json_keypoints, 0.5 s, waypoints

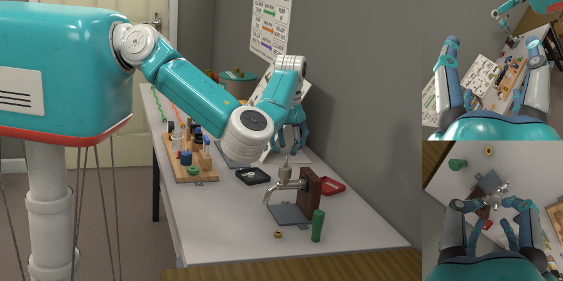R 192 -611 1104, 3 -7 -100, 82 57 -1, 45, tips 0 -29 123, 29 0 123, 0 29 123, -29 0 123. L 438 187 1301, -18 -98 -7, -98 18 -4, 126, tips 0 73 123, 73 0 123, 0 -73 123, -73 0 123. Base. Camera -998 -710 1561, 90 24 -36, 27 -96 5
{"right": {"points": [187.9, -602.2, 1223.7, 165.4, -629.6, 1104.6, 218.7, -592.9, 1103.7], "thumb": [0.0, -28.9, 123.2], "index": [28.9, 0.0, 122.9], "middle": [0.0, 29.2, 123.1], "ring": [-29.4, 0.0, 123.3]}, "left": {"points": [459.6, 304.4, 1309.1, 366.7, 199.6, 1297.8, 510.3, 173.4, 1303.7], "thumb": [0.0, 72.7, 123.1], "index": [72.8, 0.0, 123.1], "middle": [0.0, -72.8, 123.1], "ring": [-72.8, 0.0, 123.1]}, "base": [0.0, 0.0, 0.000]}

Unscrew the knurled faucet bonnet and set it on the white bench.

{"right": {"points": [204.9, -609.6, 1185.0, 174.9, -618.5, 1064.6, 237.5, -601.6, 1065.3], "thumb": [0.0, -28.8, 123.2], "index": [29.2, 0.0, 122.9], "middle": [0.0, 29.9, 123.0], "ring": [-29.5, 0.0, 123.3]}, "left": {"points": [459.5, 304.3, 1309.2, 366.5, 199.6, 1297.8, 510.1, 173.4, 1303.8]}}
